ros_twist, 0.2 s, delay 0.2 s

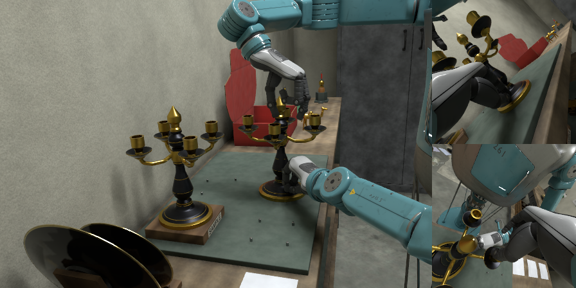R 410 46 229, 0 0 -100, -95 33 0, 26, tips 15 19 124, 15 75 125, 6 43 74. L 406 19 40, 41 -51 -76, -47 59 -65, 0, tips 13 -45 122, 19 -52 125, 4 -51 125. Camera 288 810 408, 34 -89 -30, -94 -33 -8

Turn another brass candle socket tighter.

right_twist: {linear: {x: 0.041, y: 0.026, z: 0.010}, angular: {x: 0.00, y: 0.00, z: 0.00}}
right_gripper: {position: 0.026}
right_thumb: {thumb_x: 0.000, thumb_y: 0.000, thumb_z: 0.000}
right_index: {index_x: 0.000, index_y: 0.000, index_z: 0.000}
right_middle: {middle_x: 0.000, middle_y: 0.000, middle_z: 0.000}
left_twist: {linear: {x: 0.000, y: 0.000, z: 0.000}, angular: {x: 0.00, y: 0.00, z: 0.00}}
left_gripper: {position: 0.000}
left_thumb: {thumb_x: 0.000, thumb_y: 0.000, thumb_z: 0.000}
left_index: {index_x: 0.000, index_y: 0.000, index_z: 0.000}
left_middle: {middle_x: 0.000, middle_y: 0.000, middle_z: 0.000}
